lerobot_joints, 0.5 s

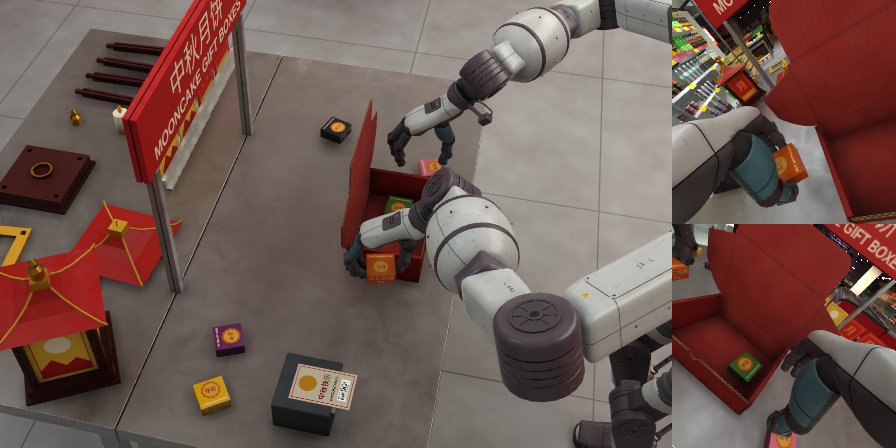R joints 68 57 -63 122 37 -69 53, 643 -199 910, 0 0 -100, 99 17 0, 74, tips 21 10 153, 30 105 155, 5 105 155. L joints 107 47 -107 118 39 -75 97, 678 146 921, 1 0 -100, -98 -22 -1, 53, tips 21 -21 153, 30 -95 155, 6 -95 154. Torso joints 498. Base. Camera 538 1250 2246, 14 -66 -74, -98 -21 0
{"right_j1.pos": 67.9, "right_j2.pos": 57.4, "right_j3.pos": -62.7, "right_j4.pos": 121.6, "right_j5.pos": 37.5, "right_j6.pos": -68.9, "right_j7.pos": 53.1, "right_grip.pos": 63, "right_thumb_x.pos": 20.9, "right_thumb_y.pos": 10.2, "right_thumb_z.pos": 153.2, "right_index_x.pos": 30.3, "right_index_y.pos": 105.0, "right_index_z.pos": 154.5, "right_middle_x.pos": 5.4, "right_middle_y.pos": 105.2, "right_middle_z.pos": 154.7, "left_j1.pos": 106.9, "left_j2.pos": 46.6, "left_j3.pos": -107.4, "left_j4.pos": 117.9, "left_j5.pos": 38.9, "left_j6.pos": -74.5, "left_j7.pos": 97.1, "left_grip.pos": 45, "left_thumb_x.pos": 21.2, "left_thumb_y.pos": -21.0, "left_thumb_z.pos": 153.0, "left_index_x.pos": 29.7, "left_index_y.pos": -94.5, "left_index_z.pos": 154.7, "left_middle_x.pos": 6.0, "left_middle_y.pos": -95.1, "left_middle_z.pos": 154.5, "t1.pos": 498.1, "forward.pos": 0.0, "left.pos": 0.0, "turn_left.pos": 0.0}

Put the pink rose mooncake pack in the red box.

{"right_j1.pos": 64.4, "right_j2.pos": 66.1, "right_j3.pos": -63.9, "right_j4.pos": 119.7, "right_j5.pos": 43.3, "right_j6.pos": -54.0, "right_j7.pos": 41.0, "right_grip.pos": 63, "right_thumb_x.pos": 21.0, "right_thumb_y.pos": 9.8, "right_thumb_z.pos": 153.2, "right_index_x.pos": 30.3, "right_index_y.pos": 105.2, "right_index_z.pos": 154.5, "right_middle_x.pos": 5.5, "right_middle_y.pos": 105.5, "right_middle_z.pos": 154.7, "left_j1.pos": 107.6, "left_j2.pos": 37.2, "left_j3.pos": -106.8, "left_j4.pos": 116.8, "left_j5.pos": 40.2, "left_j6.pos": -73.0, "left_j7.pos": 93.7, "left_grip.pos": 32, "left_thumb_x.pos": 22.4, "left_thumb_y.pos": -29.0, "left_thumb_z.pos": 152.0, "left_index_x.pos": 29.6, "left_index_y.pos": -88.7, "left_index_z.pos": 154.1, "left_middle_x.pos": 6.0, "left_middle_y.pos": -92.5, "left_middle_z.pos": 153.9, "t1.pos": 497.5, "forward.pos": 0.2, "left.pos": 0.2, "turn_left.pos": 0.0}
